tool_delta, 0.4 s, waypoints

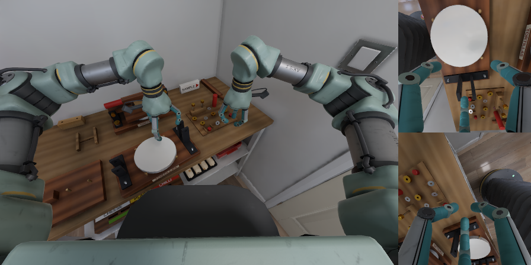R 133 378 381, 2 100 4, -42 5 -91, 28, tips 0 -22 146, 19 11 147, -19 11 146. L -140 382 349, -1 100 -1, -82 0 57, 101, tips 0 63 147, 49 -28 147, -48 -28 147. Base. Camera 552, 0 77 64, 100 0 0

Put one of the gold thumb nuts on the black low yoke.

R500500500500500500499t500500500i500500500m500500500 L436489499500499527469t500486500i484510500m516509500 B500500500
